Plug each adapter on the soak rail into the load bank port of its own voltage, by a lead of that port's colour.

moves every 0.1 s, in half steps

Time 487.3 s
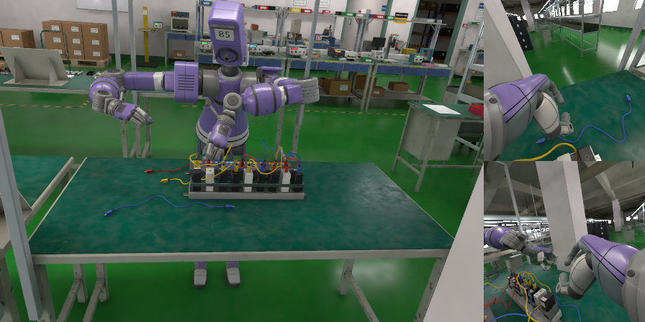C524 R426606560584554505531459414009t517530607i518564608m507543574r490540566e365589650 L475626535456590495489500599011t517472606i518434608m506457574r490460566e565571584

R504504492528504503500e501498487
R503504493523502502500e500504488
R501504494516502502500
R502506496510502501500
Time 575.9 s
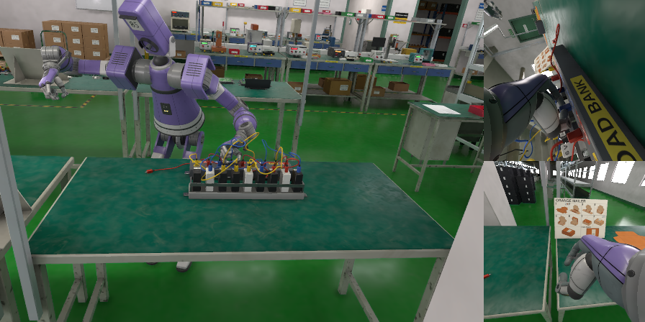C524 R317607620548587489474502403009t518530606i518564608m507543574r490540566e289590719 L499658599519537409598500520001t517465606i518442609m507456563r490458556e504630719

L501510502
L502510503
hold
L502510503
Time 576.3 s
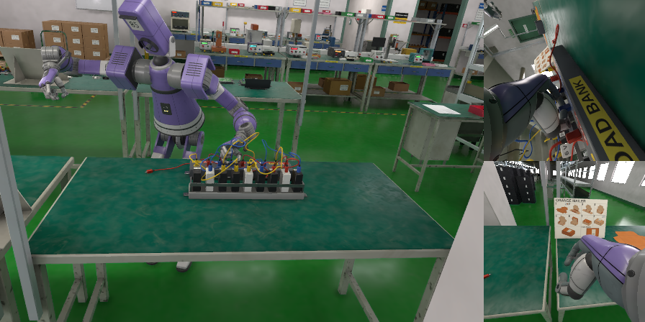C524 R317607620548587489474502403009t518530606i518564608m507543574r490540566e289590719 L499658600519537409598500520001t516465606i518442609m507456563r490458556e503630719

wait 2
L501506502t503485491i504517489m500499499r500499499
L501502502500500500500t503490495i503513493
L500498500t502492496i502510494
L500496500t501494497i501508495
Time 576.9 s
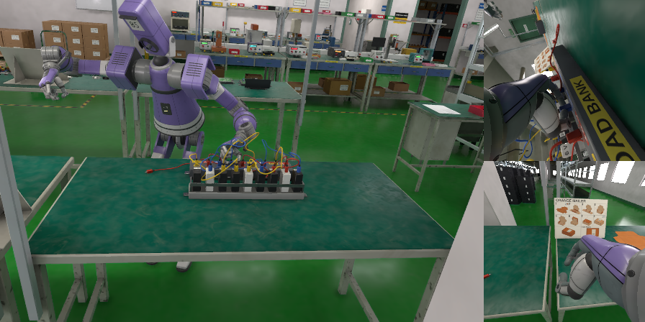C524 R317607620548587489474502403009t518530606i518564608m507543574r490540566e289591719 L499658600519537409598500520002t517465606i519443609m507455562r490457555e503630719

Lt501496498i500507497
Lt501497498i501506497m500500501r500500501
Lt501497499i501505498m500501502r500501502
Lt500497499i501504498m500501503r500501503
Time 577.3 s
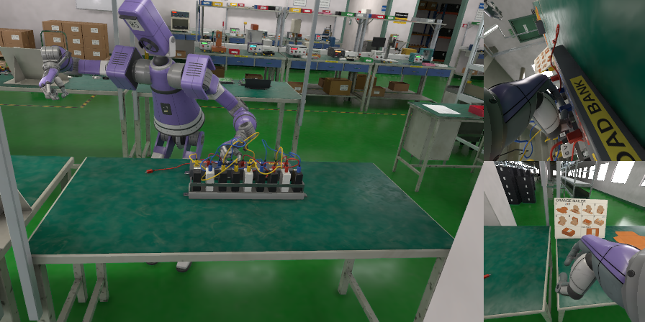C524 R317607620548587489474502403009t518530606i518564608m507543574r490540566e289591719 L499658600519537409598500520002t518466606i518443609m507456564r490457557e503630719

Lt500498499m500501504r500501504
Lm500500504r500501504
Li500503498m500500504
Lr500501502
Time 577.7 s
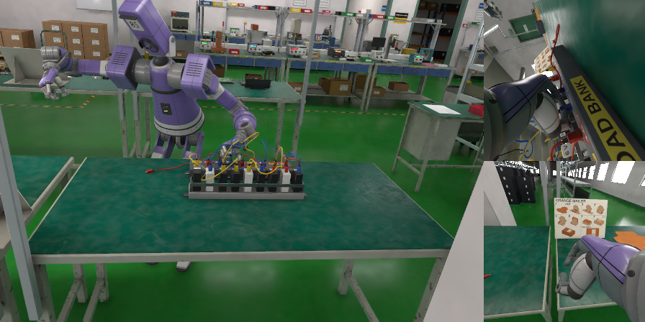C524 R317607620548587489474502403009t518530606i518564608m507543574r490540566e289590719 L499658600519537409598500520002t518466606i518443609m507456569r490459561e503630719

Lt500498499m500500502r500501502
Lt500500499i500501499m500500502r500501502
Lt500502500i500497499m500500502r500500503
Lt500504501i500494499m500500502r500500503
Li499494499m500500502r500500503
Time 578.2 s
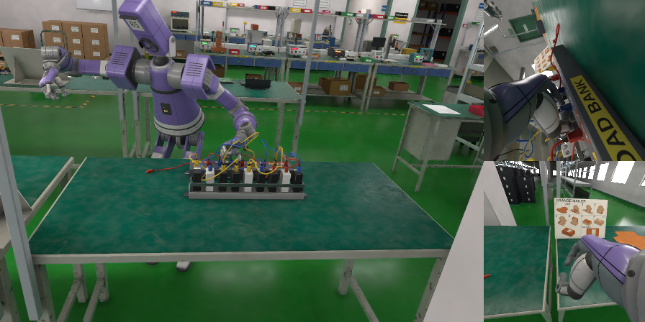C524 R317607620548587489474502403009t518530606i518564608m507543574r490540566e289590719 L499658600519537409598500521007t518469607i518439608m507456572r490460565e503630719

Lt499502500i499495500m500500502
Li499496500m500500502
Lt500500499
L498500501
L498496508
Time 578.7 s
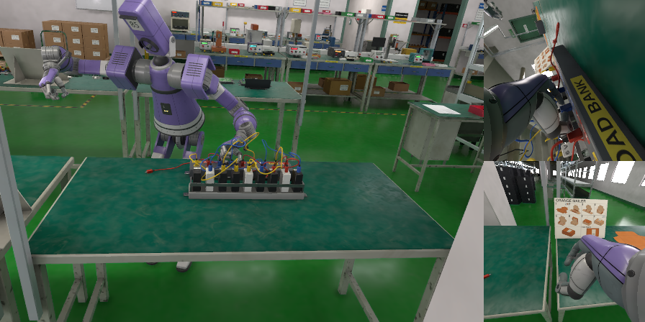C524 R317607620548587489474502403009t518530606i518564608m507543574r490540566e289590719 L499658600519537409598500520009t517470606i518435607m507456574r490460566e503630719

L497490521
L498482533
L499478542i500501500e481476536
L499480542
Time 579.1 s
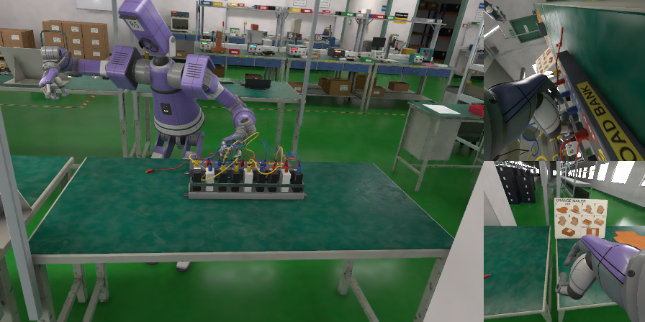C524 R317607620548587489474502403009t518530606i518564608m507543574r490540566e289590719 L499654606519537409598500520010t518470606i517434607m507456574r490460566e500627725

L500484533
L501488523i500501500
L500492514
hold
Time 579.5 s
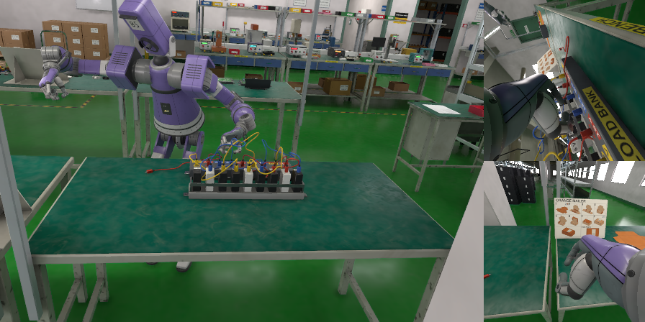C524 R317607620548587489474502403009t518530606i518564608m507543574r490540566e289590719 L499651612519537409598500520009t518470606i518436608m507456574r490460566e496624730

hold
hold
L500500500
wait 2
B496499500
B485498500
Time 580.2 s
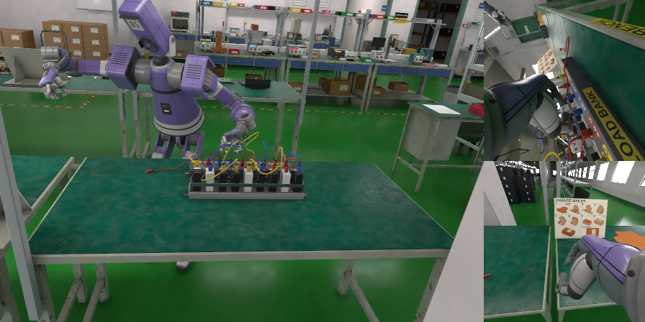C524 R317607620548587489474502403009t518530606i518564608m507543574r490540566e289590720 L499652612519537409598500520009t518470606i518436608m507456574r490460566e496624731

B470497501
B457496502
B448495502
B445494501
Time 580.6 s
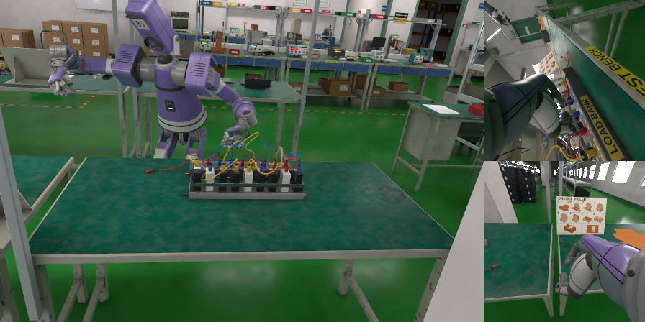C524 R320607638548587489474502403009t518530606i518564608m507543574r490540566e291590737 L502651630519537409598500521009t518470606i518436608m507456574r490460566e499624748

B448494501
B455495502
B465496502
B481498500
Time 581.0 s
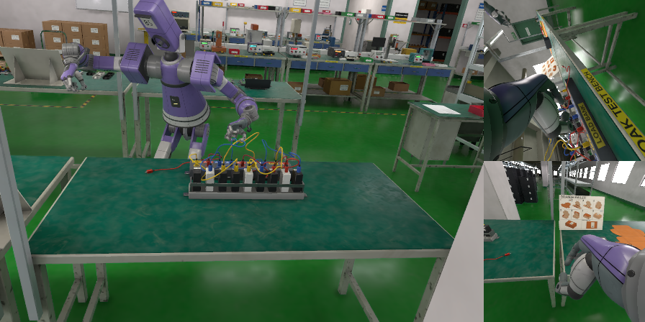C524 R323606658548587489475501403009t518530606i518564608m507543574r490540566e294590756 L505651652520537409598500521009t518470606i518436608m507456574r490460566e501624769

hold
hold
hold
hold
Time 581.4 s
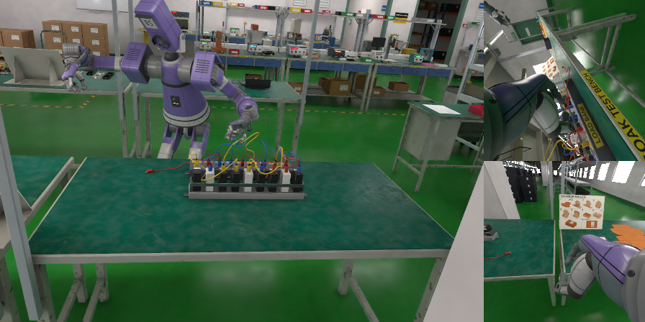C524 R323607658548587489475502403009t518530606i518564608m507543574r490540566e294590758 L505651652520537409598500521009t518470606i518436608m507456574r490460566e501624770

hold
hold
hold
hold
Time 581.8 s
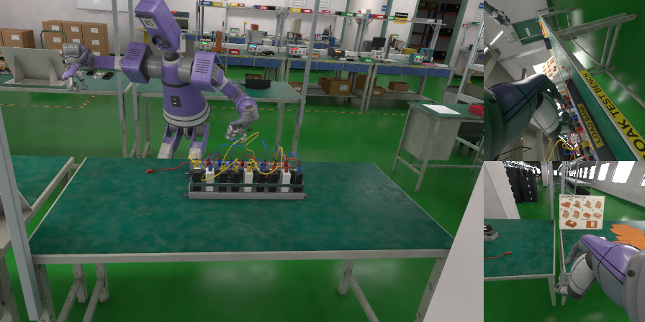C524 R323607659548587489475502403009t518530606i518564608m507543574r490540566e294590758 L505651652520537409598500521009t518470606i518436608m507456574r490460566e501624770

hold
L496490486t500502500i500499500
L491478468502500503500
L481468450504498509500
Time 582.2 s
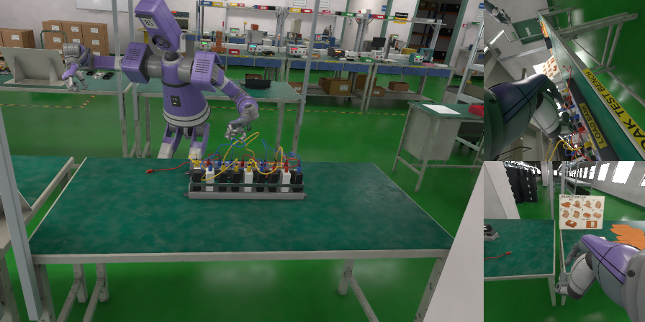C524 R323607659548587489475502403009t518530606i518564608m507543574r490540566e294590758 L504649649519538409598501521011t518471606i518435608m507456574r490460566e505623768

L477460439505496516500
L470456436510494522500e587456440
L467458438514492529500e592438432
L467460445515492533500e580434428
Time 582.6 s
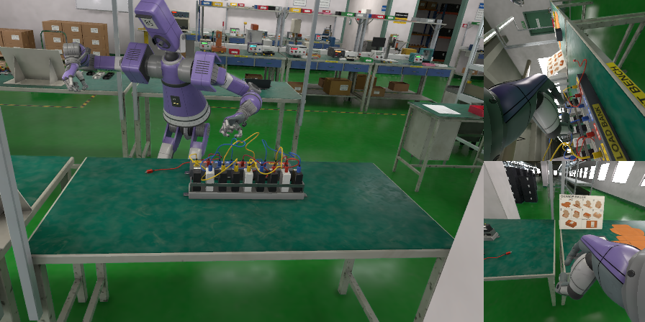C524 R323607659548587489475502403009t518530606i518564608m507543574r490540566e294590758 L498640635516548414595515526012t518472606i518435608m507456574r490460566e523614754

L468466454516490532500e563438428
L465470458516490532500e542470436
L468472462516490532500e520508446
L470474465518490531500
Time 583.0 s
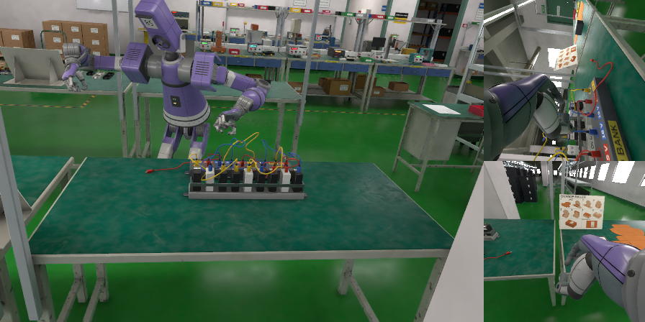C524 R323607659548587489475502403009t518530606i518564608m507543574r490540566e294590758 L490634626509561421587533536012t518472606i518435608m507456574r490460566e533608740

L472478468518488531500
L470480469521488532500
L469480470521488532500
L470482472521486529500
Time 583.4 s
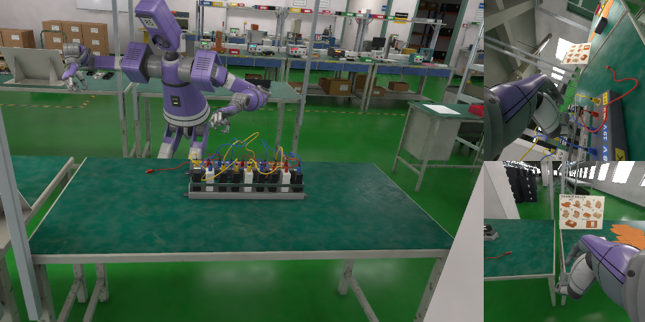C524 R323607659548587489475502403009t518530606i518564608m507543574r490540566e294590758 L483630619500573432574546549012t518472606i518435608m507456574r490460566e534614729

L471482474520486527500
L469482475520486527500
L467486476522486526500
L466486477523484528500
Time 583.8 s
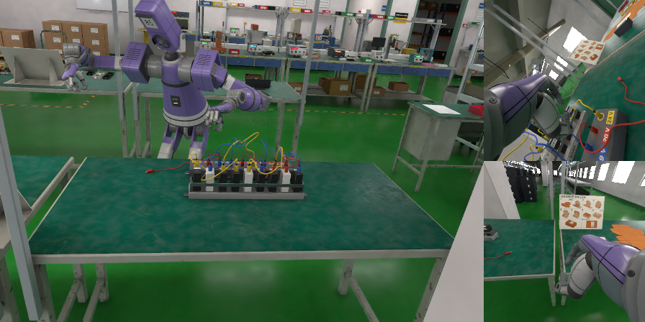C524 R323607659548587489475502403009t518530606i518564608m507543574r490540566e294590758 L476627614491583444559550564012t518472606i518435608m507456574r490460566e534617716

L466486477522484526500
L467488479521484525500
L464490478524482525500
L461492480524480525500
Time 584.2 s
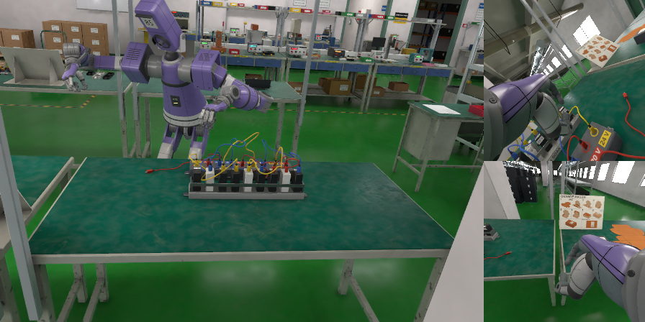C524 R323607659548587489475502403009t518530606i518564608m507543574r490540566e294590758 L468624610481588457540547579012t518472606i518435608m507456574r490460566e535614703

L461494480523480523500
L460494483521480522500
L460496483523478521500
L461500485522476519500
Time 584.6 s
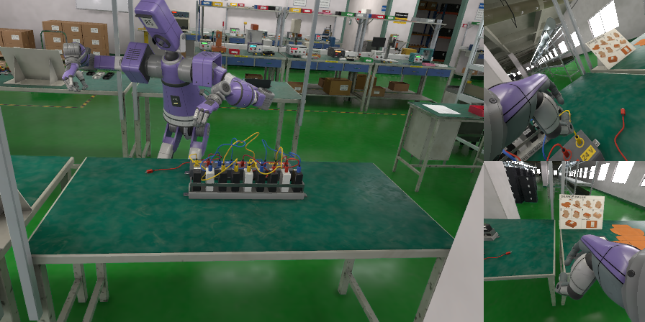C524 R323607659548587489475502403009t518530606i518564608m507543574r490540566e294590758 L459623606472591469519537591012t518472606i518435608m507456574r490460566e534607690

L459502484520476520500
L452504486519474518500
L452506489520474516500
L450510490517474515500
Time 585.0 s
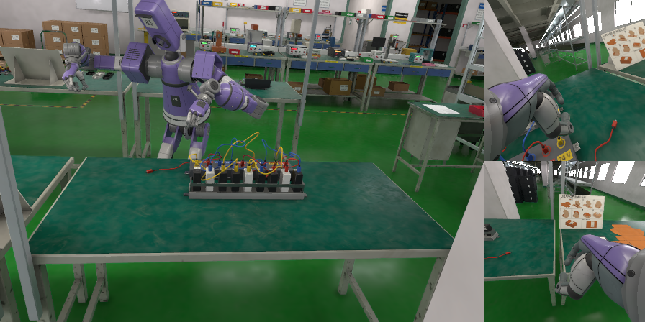C524 R323607659547587489475502403009t518530606i518564608m507543574r490540566e294590758 L449624603465591477496523597012t518472606i518435608m507456574r490460566e524617677

L448518491517472515500
L447526492516470513500
L445532493512468511500
L442544495511468510500
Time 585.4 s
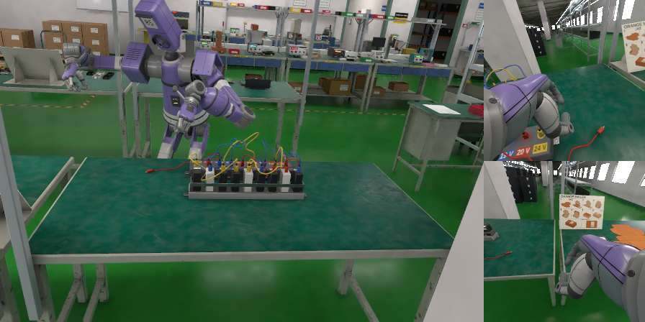C524 R323607659547587489475502403009t518530606i518564608m507543574r490540566e294590758 L438630602460589479472510595012t518472606i518435608m507456574r490460566e508627666

L440558496509468511500
L443572497508472509500e435546495
L449584495504476507500e446542505
L456590495502480503500e455540515
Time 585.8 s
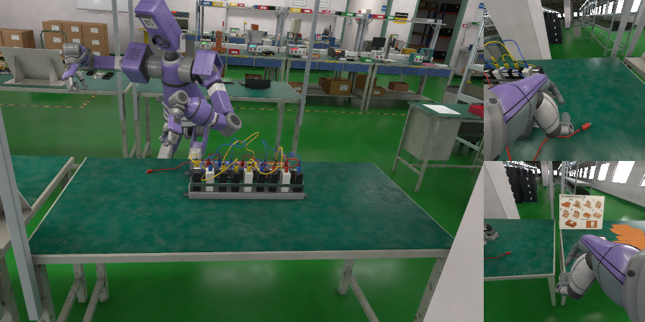C524 R323607659548587489475502403009t518530606i518564608m507543574r490540566e294590758 L425645600459588476451501587012t518472606i518435608m507456574r490460566e493637665

L466586496501488502500e467534522
L475578495501494502500e478528521
L484564494501496502500e488520518
L491540497e495512511
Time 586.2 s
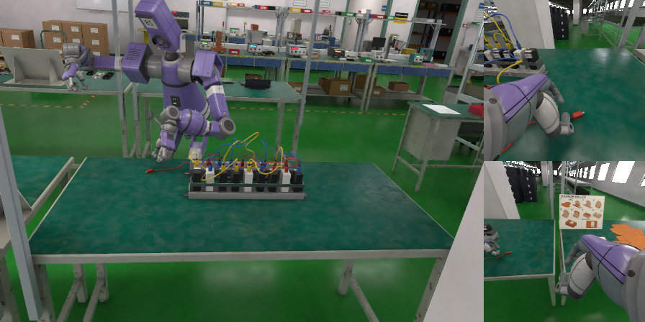C524 R323607659548587489475502403009t518530606i518564608m507543574r490540566e294590758 L419662599460588474445500584012t518472606i518435608m507456574r490460566e487644669

L496526498
hold
hold
L498500501
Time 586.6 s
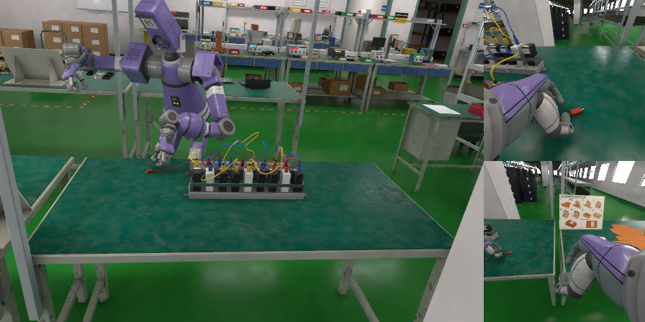C524 R323607659548587489475502403009t518530606i518564608m507543574r490540566e294590758 L418665599460588474445500584012t518472606i518435608m507456574r490460566e487644670

hold
L500500500
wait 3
L489510490498496501500
L478520481498492501500
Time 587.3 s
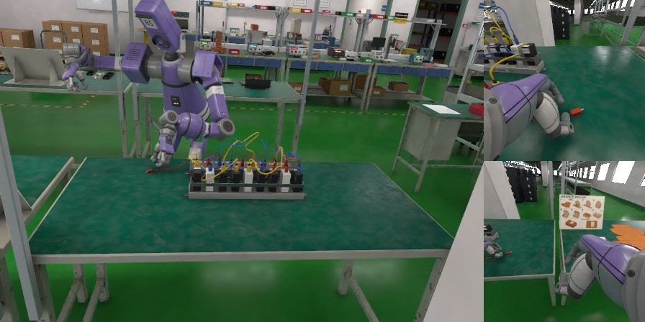C524 R323607659548587489475502403009t518530606i518564608m507543574r490540566e294590758 L418666598459587473444500583012t518472606i518435608m507456574r490460566e486645670

L476532482
L481538486499496498500
L493528493
L498516497
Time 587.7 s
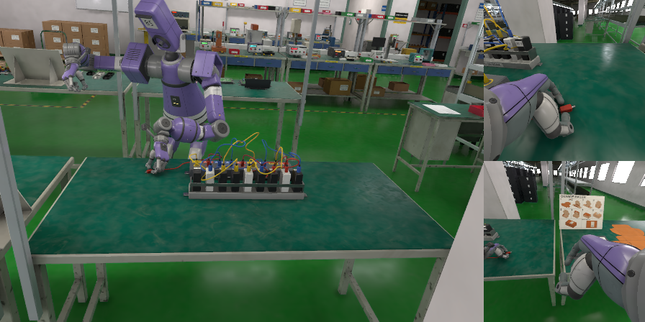C524 R323607659548587489475502403009t518530606i518564608m507543574r490540566e294590758 L414673595461587471441501581012t518472606i518435608m507456574r490460566e480647670

hold
hold
Lt500498500i500503500
Lt500496500i501505500
hold
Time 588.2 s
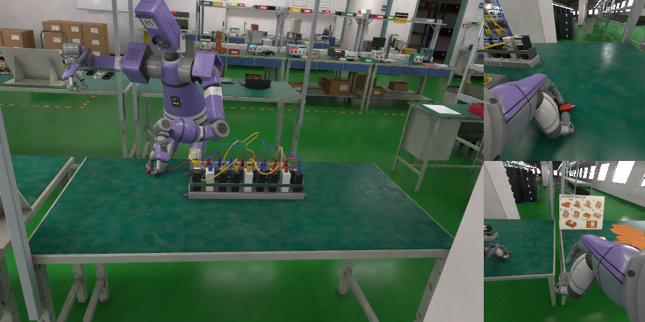C524 R323607659548587489475502403009t518530606i518564608m507543574r490540566e294590758 L414674595461587471442501581009t518470606i518437608m507456574r490460566e480647670

Lt500496500i501505500
Li500505500
Li500505500
Lt500501500i499500500
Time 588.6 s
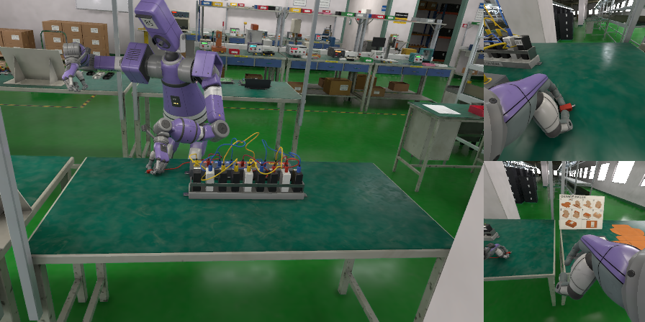C524 R323607659548587489475502403009t518530606i518564608m507543574r490540566e294590758 L414673595461587471441501581003t518467606i518442608m507456574r490460566e480647670

Lt500495497i501506496m500500499r500500498
L498502501t501487493i502512492m500500497r500500497
Lt501485492i503514491
Lt501491495i500510494m500500497r500500497
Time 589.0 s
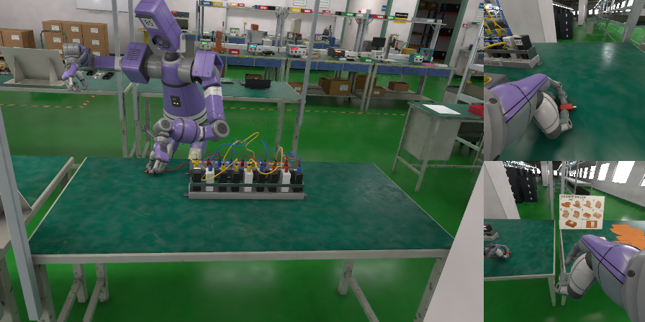C524 R323607659548587489475502403009t518530606i518564608m507543574r490540566e294590758 L414674595461587471441501581001t518466605i524444607m507456571r490460564e480647670

Lt501492497i496508496m500500497r500500497
Lm500500497
Lm500500497r500499497
Lt501490495i502511494m500500497
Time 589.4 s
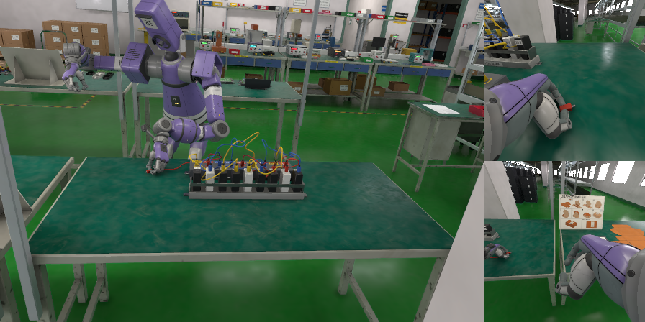C524 R323607659548587489475502403009t518530606i518564608m507543574r490540566e294590758 L414673595461587471441501581002t518466606i518443608m507456567r490459560e480647670

Lt501488494i503513493m500500497r500499497
Lt501486492i503514491m500500497r500499497
Lt502485491i504516490
Lt502483490i504517489m500499498r500499498
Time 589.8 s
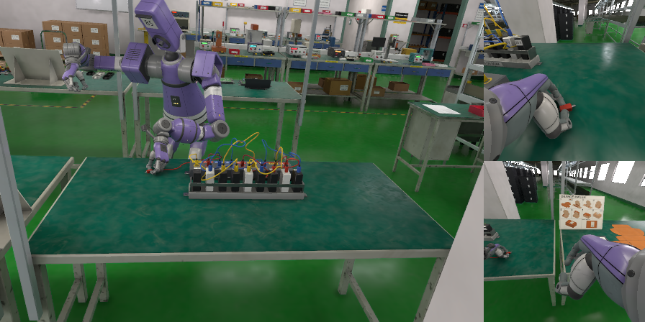C524 R323607659548587489475502403009t518530606i518564608m507543574r490540566e294590758 L414673595461587471441501581002t518466606i518443608m507456564r490458556e480647670

Lt502482489i504518488r500499499
hold
hold
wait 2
L500484500
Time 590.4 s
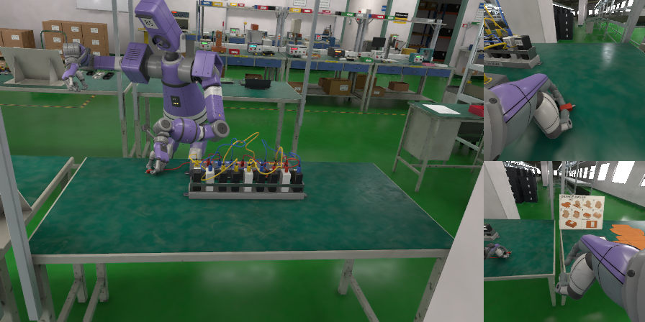C524 R323607659548587489475502403009t518530606i518564608m507543574r490540566e294590758 L414673595461587471441501581002t518466606i519443608m507455563r490457556e480647670

L503462501500504500500e507486486
L507438500499508496500t501486492i503515491m500500499e513478477
L511424502499512491500t500490495i502511494m500499499r500499499e516472473
L514418503497520488500t500492496i502509495e523466470
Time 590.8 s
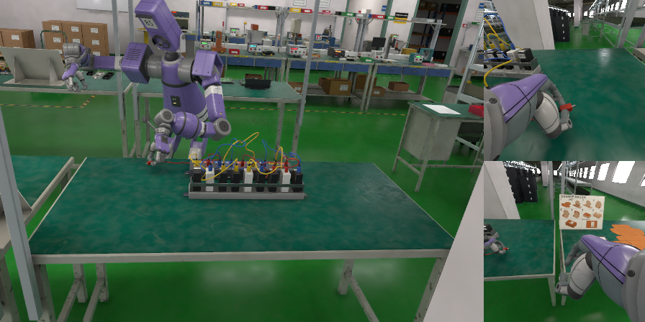C524 R323607659548587489475502403009t518530606i518564608m507543574r490540566e294590758 L415661595462589473446503584002t518466606i518443609m507455562r490457555e482643666

L520420501496526483500
L523426502494530480500r500501501
L524436501493530478500
L523446499493528478500
